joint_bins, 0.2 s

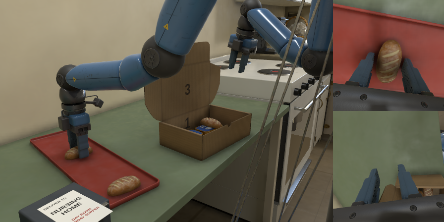R joints 13 -6 131 0 -111 -104, 407 -294 992, 24 -6 -97, -97 -1 -24, 36. L joints 14 23 61 0 -83 72, 550 334 801, 0 0 -100, -100 7 0, 54. Torso joints 756. Base. Camera -216 702 1172, 69 -66 -30, -70 -71 -2

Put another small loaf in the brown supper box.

128 128 128 128 128 128 98 128 128 128 128 128 128 137 128 128 128 128
